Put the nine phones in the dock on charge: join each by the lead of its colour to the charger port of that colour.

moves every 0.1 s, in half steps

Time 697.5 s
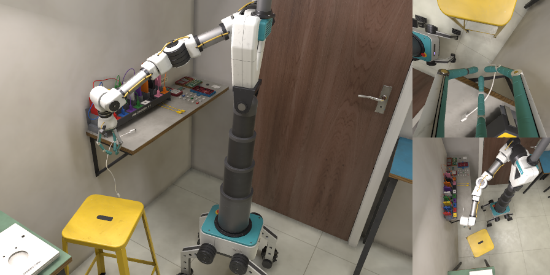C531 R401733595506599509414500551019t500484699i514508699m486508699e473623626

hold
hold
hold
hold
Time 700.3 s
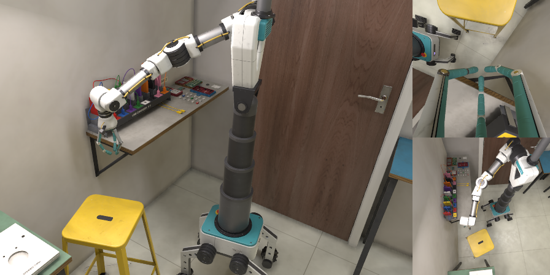C531 R401733595506599509414500551019t500484699i514508699m486508699e473623626

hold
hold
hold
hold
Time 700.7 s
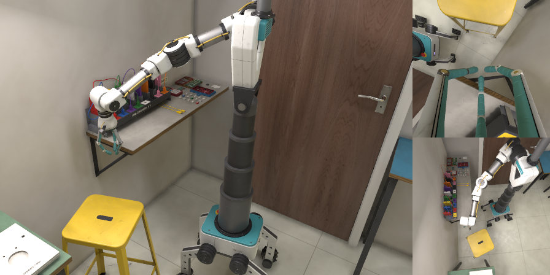C531 R401733595506599509414500551019t500484699i514508699m486508699e473623626

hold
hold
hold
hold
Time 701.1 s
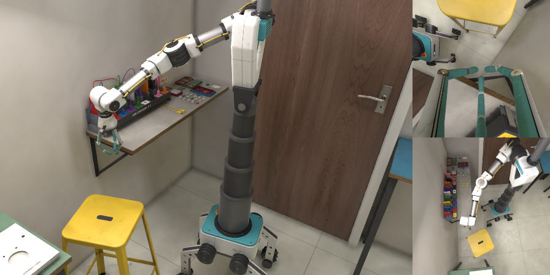C531 R401733595506599509414500551019t500484699i514508699m486508699e473623626

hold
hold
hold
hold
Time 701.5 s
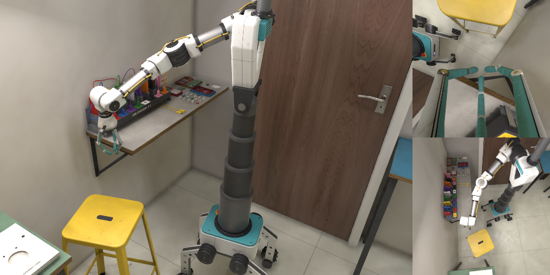C531 R401733595506599509414500551019t500484699i514508699m486508699e473623626

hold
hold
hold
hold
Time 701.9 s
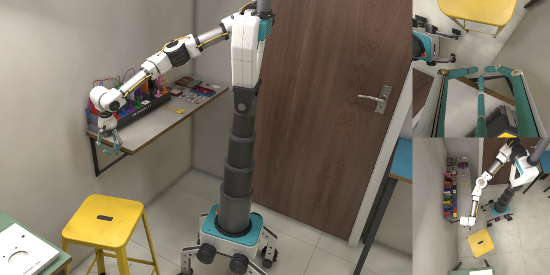C531 R401733595506599509414500551019t500484699i514508699m486508699e473623626

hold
R506476498498498502500
R508454498496494504500t500504498i494497498m505497498
R510422502492490506500t500502500i498499500m501499500e471446611
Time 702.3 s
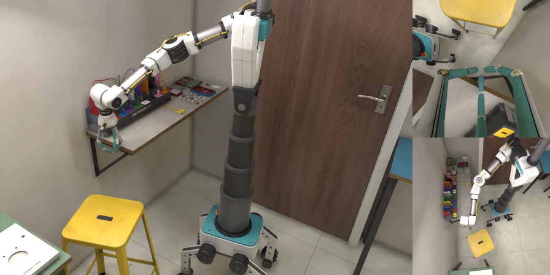C531 R402729595504600508413500550014t500487698i511506699m489506698e472621631

R516402506488486506500t500502499i497498499m503498499e473432621
R529394523488478504500t500504499i495497498m506497498
R547402545488470504500t500499500i500500501m500500501
R560428573492464502500t500502500i496498499m503498499
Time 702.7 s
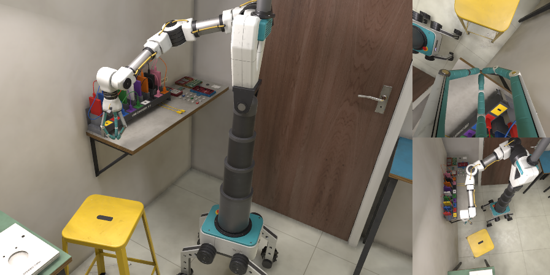C531 R406713599500600502407499538009t500488698i509505698m491505698e468609654

R570456594494460500500t500498502i503502502m496502502e527460643
R574480604498458498500t500501500i498499499m502499499e537470631
R573492608500458498500t500498501i503502501m497502501e543474621
R575498608500458498500m498501501e549478615
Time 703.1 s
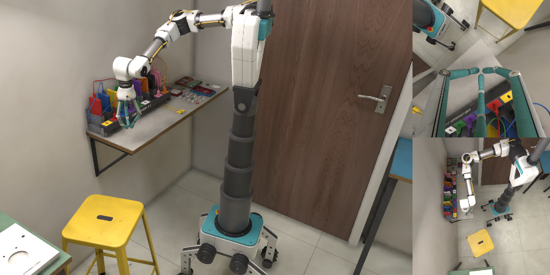C531 R418709617499600500401499515010t500488699i509505699m490505698e474603678

R573498608500458498500e553480607
R573498608500456498500e560480603
R573498608500456498500e564474600
R571498608500456498500
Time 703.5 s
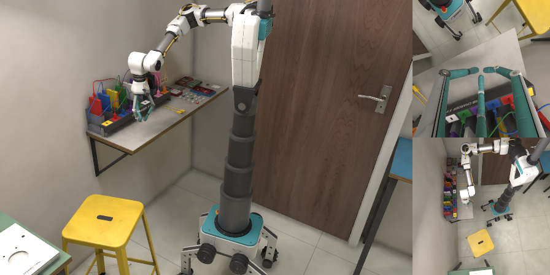C531 R430709635500600500401499489013t500487699i511506699m489506699e484599696

R571498608500456500500
R571498608502456500500
R573498608502456500500e580474580
R571498608502456498500
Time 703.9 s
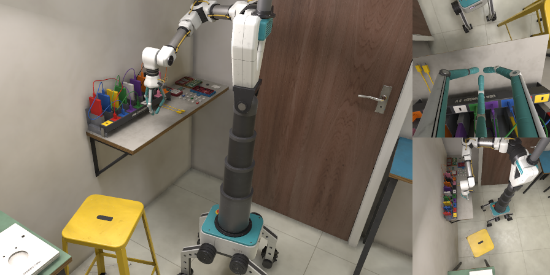C531 R442709654499600500407499464013t500487699i511506699m489506699e497595712

R573498608500456498500
R571498608500456498500
R573498608500456500500
R573498608502456500500
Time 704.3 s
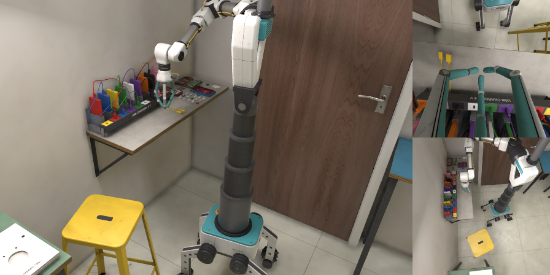C531 R455709673500600500419499441013t500487699i511506699m489506699e513591723

R571498608502458500500e613496553
R569500608502458498500e615498547
R567506608500460498500
R556518599500464500500e597510528
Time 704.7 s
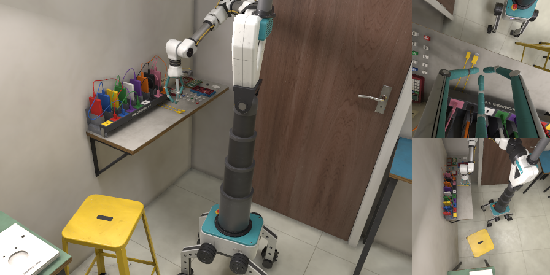C531 R466710691500600500436499423013t500487699i511506699m489506699e532591731

R544532589500470500500e574518518
R521542560502480500500e536522507
R503544534
R494532512
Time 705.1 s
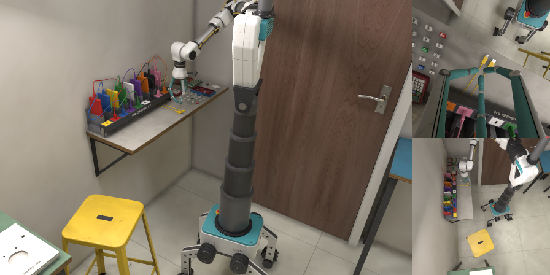C531 R470717702500600500445500417013t500487699i511506699m489506699e540594733

hold
hold
R502500498500500500500
hold
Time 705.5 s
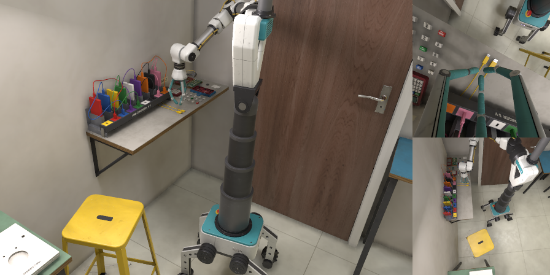C531 R469718702500600500445500417013t500487699i511506699m489506699e539595733

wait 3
R500496496
R500496494
hold
hold
